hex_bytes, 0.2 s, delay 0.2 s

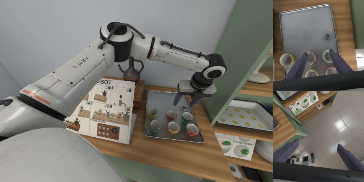R 436 182 -69, 21 97 14, 57 0 -82, 128. L 248 371 387, 4 94 33, 99 1 -13, 72. Base. Head 40 37. Camera 498, 0 60 80, 100 0 0

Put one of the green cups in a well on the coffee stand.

8008008008008008000007898638DD8028187F86F5800800800800800
